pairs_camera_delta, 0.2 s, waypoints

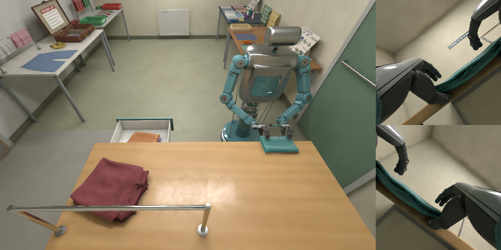R 572 98 1259, 17 90 -40, 5 -41 -91, 49, tips 15 14 125, 21 77 126, 4 79 125. L 728 97 1259, -15 90 -40, 6 41 91, 50, tips 15 -14 125, 21 -78 125, 4 -79 125. Base. Camera 1793, -1 -70 -72

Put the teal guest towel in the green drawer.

R: position x=+0 y=-3 z=+0 grip=-11 thumb thumb_x=+0 thumb_y=+6 thumb_z=+0 index index_x=+0 index_y=-6 index_z=+0 middle middle_x=+0 middle_y=-5 middle_z=+0 | L: position x=+0 y=-3 z=+0 rotation rx=-0.1 ry=+0.0 rz=+0.0 grip=-11 thumb thumb_x=+0 thumb_y=-6 thumb_z=+0 index index_x=+1 index_y=+4 index_z=+0 middle middle_x=+0 middle_y=+5 middle_z=+0 | base forward=+0 left=+0 turn_left=+0.0
